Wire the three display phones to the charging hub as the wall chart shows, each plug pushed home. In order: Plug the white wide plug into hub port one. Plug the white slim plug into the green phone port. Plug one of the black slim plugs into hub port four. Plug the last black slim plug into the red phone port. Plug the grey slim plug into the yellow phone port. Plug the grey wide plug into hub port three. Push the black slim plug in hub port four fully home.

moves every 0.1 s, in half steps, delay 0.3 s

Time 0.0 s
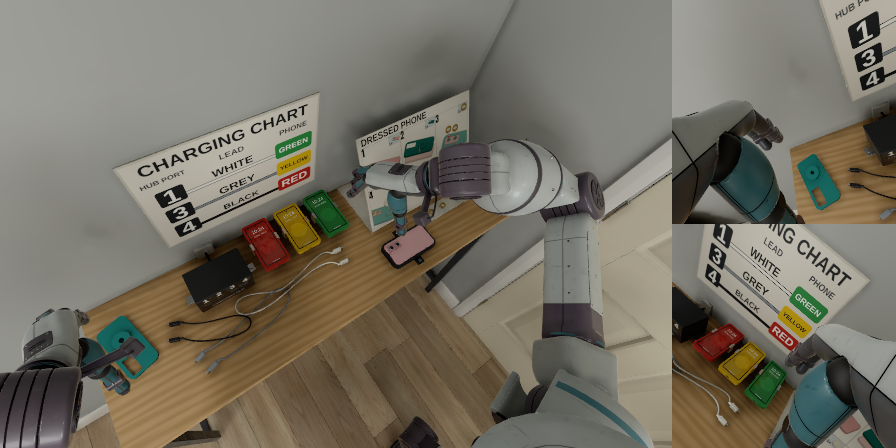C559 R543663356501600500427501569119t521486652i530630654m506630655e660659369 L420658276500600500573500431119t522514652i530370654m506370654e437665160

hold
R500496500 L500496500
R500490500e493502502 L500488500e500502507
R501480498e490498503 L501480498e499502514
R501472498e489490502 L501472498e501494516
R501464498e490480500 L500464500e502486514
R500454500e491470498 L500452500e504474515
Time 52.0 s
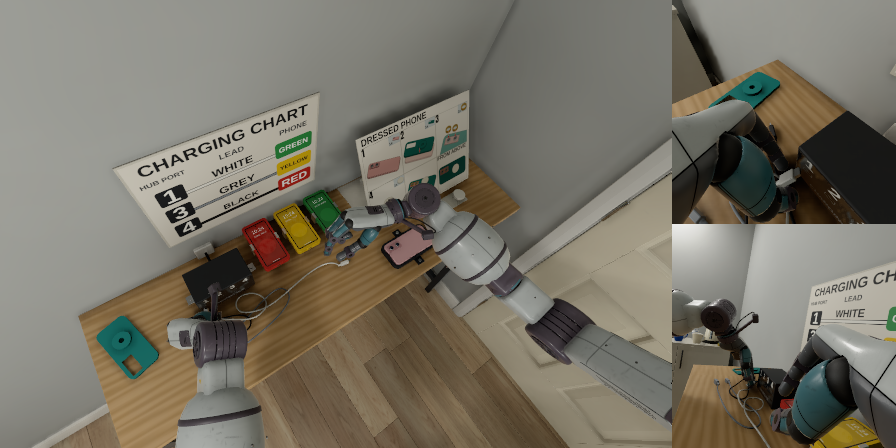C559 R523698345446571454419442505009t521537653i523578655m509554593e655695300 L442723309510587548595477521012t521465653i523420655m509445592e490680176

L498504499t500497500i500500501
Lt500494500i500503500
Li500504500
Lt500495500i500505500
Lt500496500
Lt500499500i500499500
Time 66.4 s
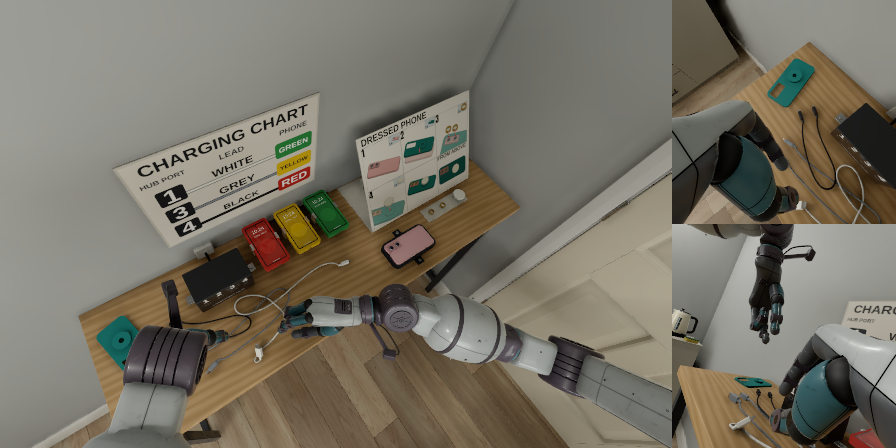C559 R498708297431571486428432512009t521537653i523579655m509554592e663708282 L458683286541581542580446527012t521465653i523419655m509446592e462623156

R491516485517500486500 L461502478532480496500
R497506495508500494500 L461502475531480494500e512488435
R500502500 L473500483522486495500e509490458
hold
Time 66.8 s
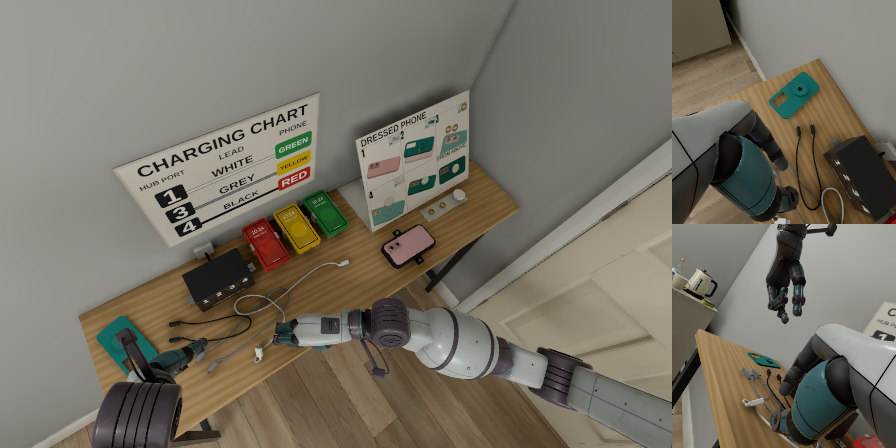C559 R495714293443582501418443499009t521537653i523579655m509554592e655710276 L449682282534569565575439526012t521465653i523419655m509446592e464623140

hold
hold
hold
L498500499
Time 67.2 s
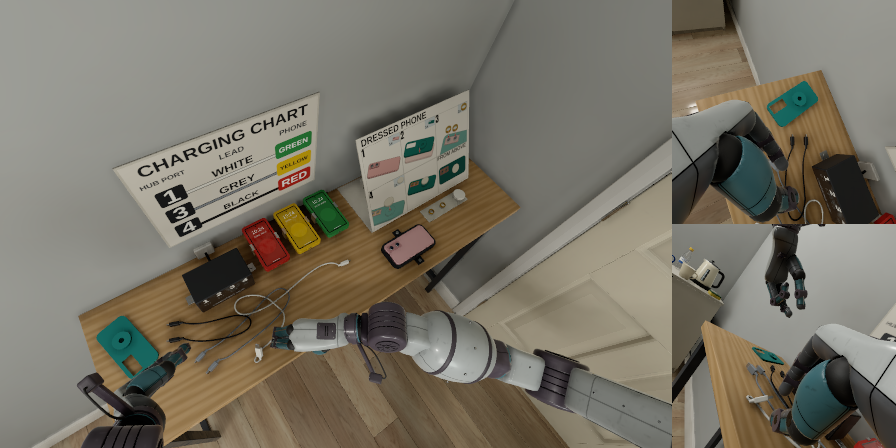C559 R495714292445584504416445497009t521537653i523579655m509554592e654710276 L443682279529556577570433523012t521465653i523419655m509446592e466622131

hold
R498498499 L497498497
hold
hold
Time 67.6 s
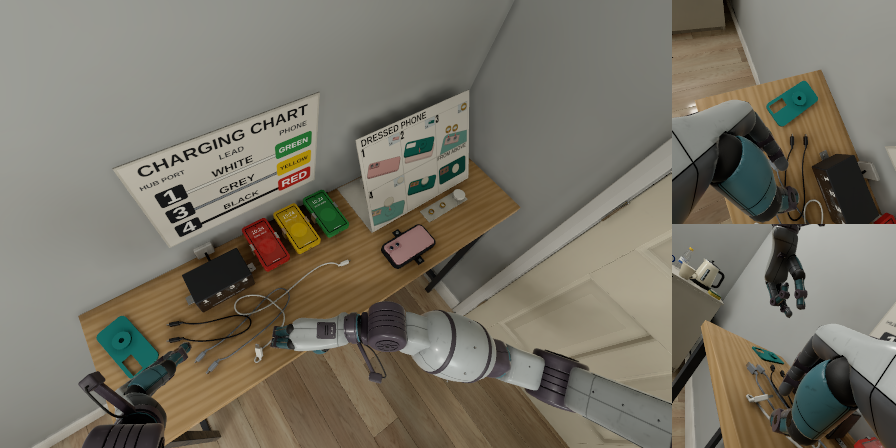C559 R495715292445584504416446497009t521537653i523579655m509554592e654710276 L443682280529557577570433523012t521465653i523419655m509446592e466622131

hold
R481504498506488499500
R463510495508476499500
R457514498510472500500
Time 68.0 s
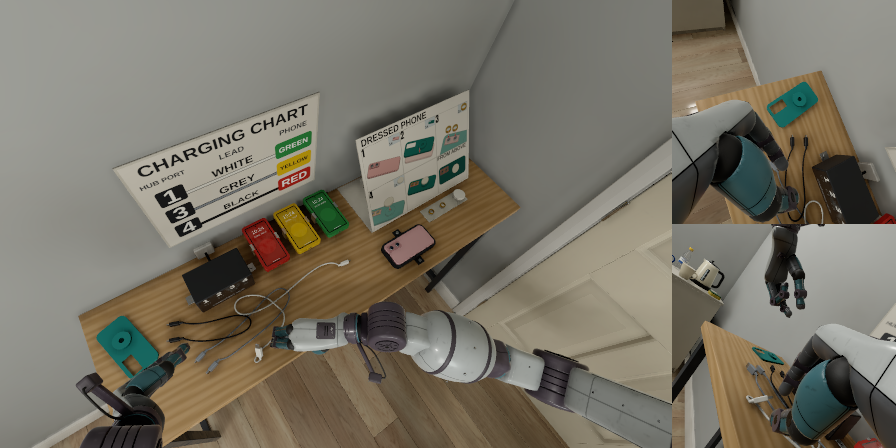C559 R494714292445584504416446497009t521537653i523579655m509554592e654710276 L442682279529557577570433523012t521465653i523419655m509446592e466622131

R460518498507472501500
R468516497504478501500
R474514500503486503500
R483520499502494501500
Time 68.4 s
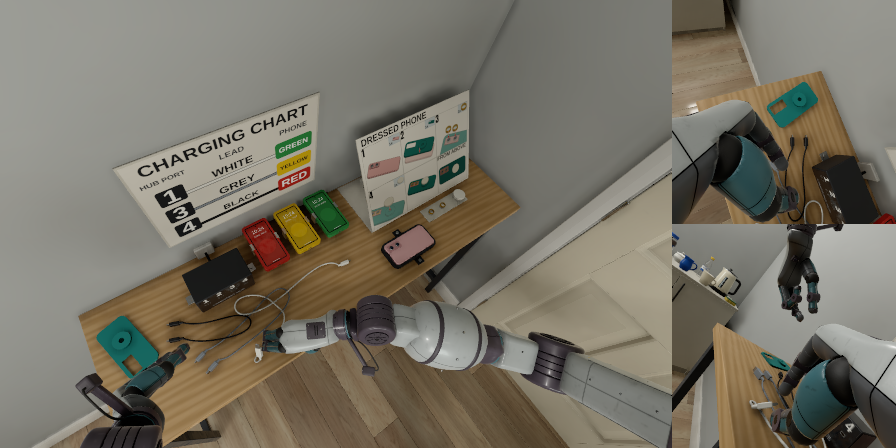C559 R489716291445584501417446483009t521537653i523579655m509554592e650704286 L442682279529557577570433523012t521465653i523419655m509446592e466622131

R486520499
R487518500
R488516498
R493510499
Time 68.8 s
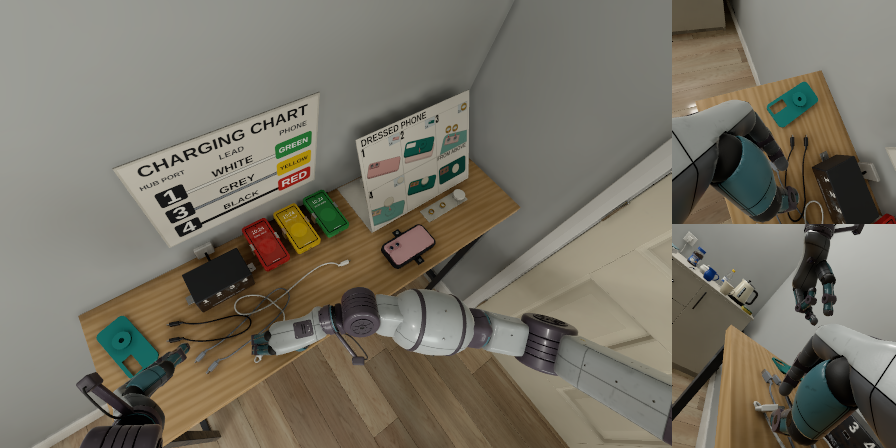C559 R483720291445583498420446473009t521537653i523579655m509554592e645698294 L442682279529557577570433523012t521465653i523419655m509446592e466622131

hold
R500500500
hold
hold
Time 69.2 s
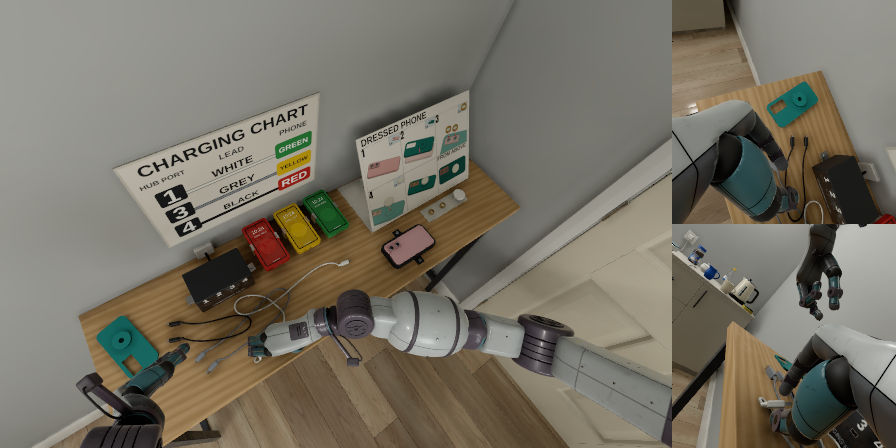C559 R481724291445583498420446473009t521537653i523579655m509554592e643698293 L442682279529557577570433523012t521465653i523419655m509446592e466622131

hold
R498500499500486500500
R497500500500474500500i500498500
R499498504500480500500t500503501i500494500
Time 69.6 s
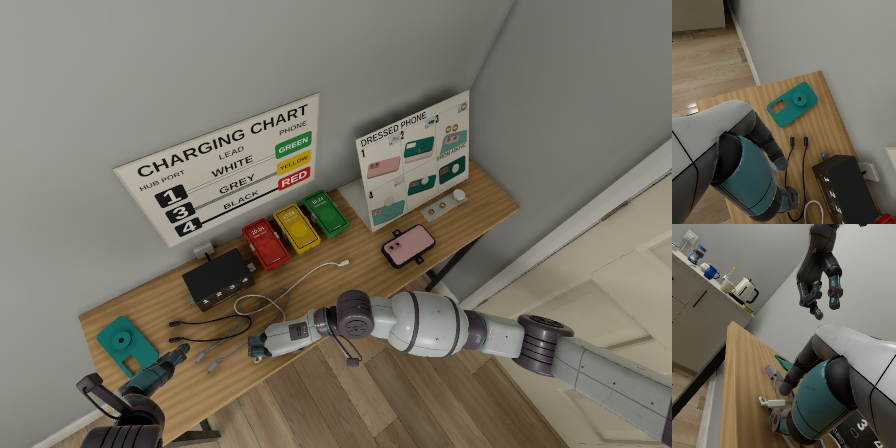C559 R481724291445583498420446473009t521537653i523579655m509554592e643698293 L443682279529557577570433523012t521465653i523419655m509446592e466622131

hold
Rt500504500i501494500
Rt500505500i501494500
Rt500505500i501494500
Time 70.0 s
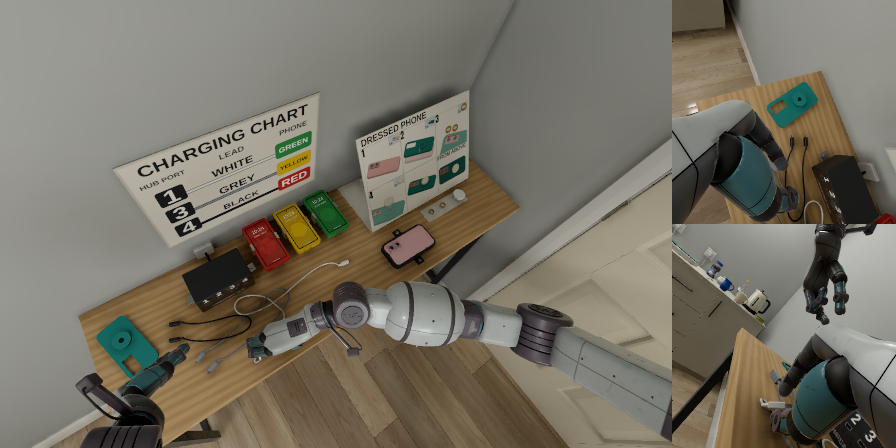C559 R480723291445583492424446463007t521538653i523577655m509554592e640693298 L442682279529557577570433523012t521465653i523419655m509446592e466622131

Rt500505500i501494500
R499502502t500502499i500497499
Rt501505498i501494497m500500498
Rt501507498i501492497m500499496
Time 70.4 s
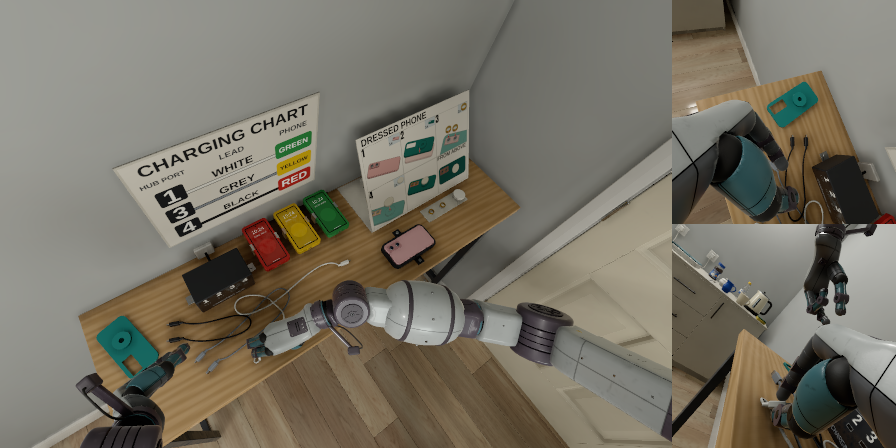C559 R481723290445583491424446463000t521543654i524570656m509554592e640693298 L443682279529557577570433523012t521465653i523419655m509446592e466622131

Rt500504499i500497498
Rt500504499i500497499m500500496
Rm500500496
Ri500498500m500500496
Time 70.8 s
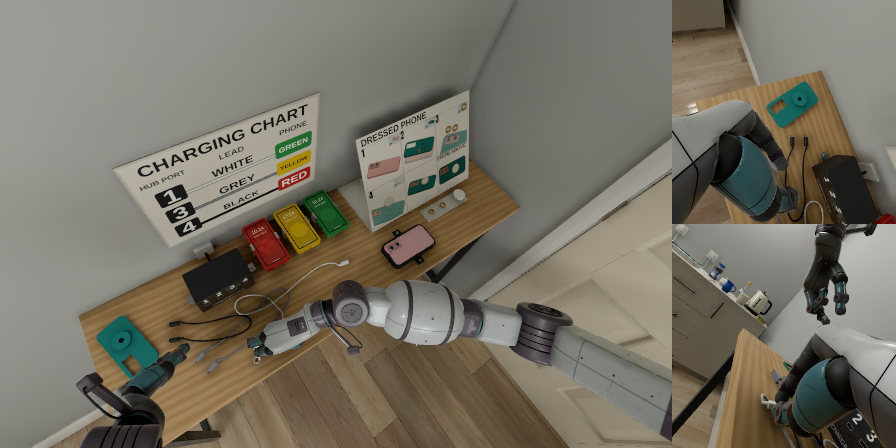C559 R480724291445583491424446463000t522546653i525564655m509554591e640693298 L442682279529557577570433523012t521465653i523419655m509446592e466622131

Rm500501497
R500496500
R507484501t500500501i500500499m500500501
R516468506t500499500i500501500m500499502
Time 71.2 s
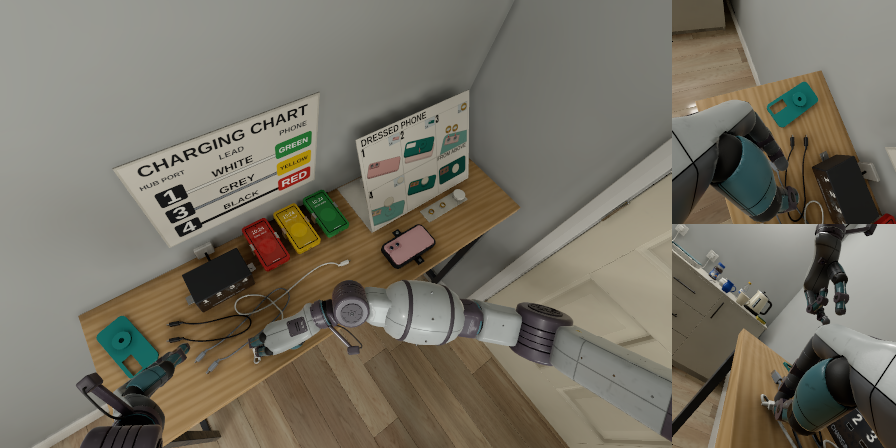C559 R480724291445583491424446463000t522550652i526561654m509554585e640693298 L442682279529557577570433523012t521465653i523419655m509446592e466622131

R529456511t500496500i499506500m500499504
R541450516t500492500i498510500m500500505
R558448524t500488501i498514501m500501505
R565448528t500491501m500501504
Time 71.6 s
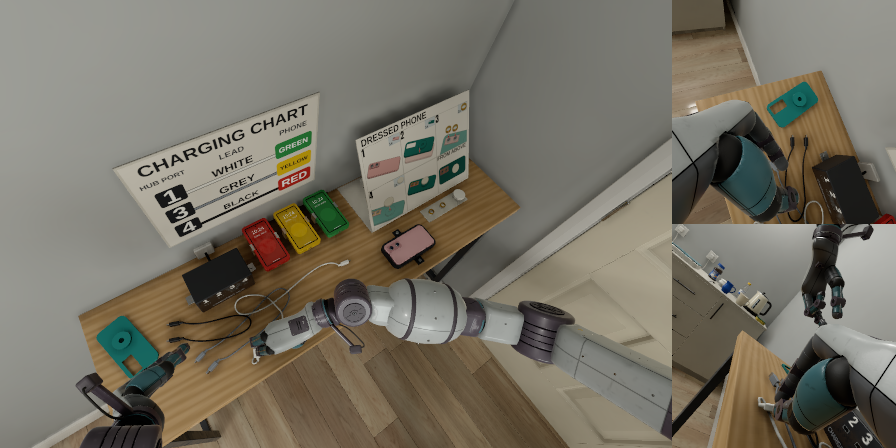C559 R482720291445583491424446463000t521548653i525563654m509554585e642693300 L442682279529557577570433523012t521465653i523419655m509446592e466622131

R546466520t500496501
Rm500500502
Ri500501500
hold
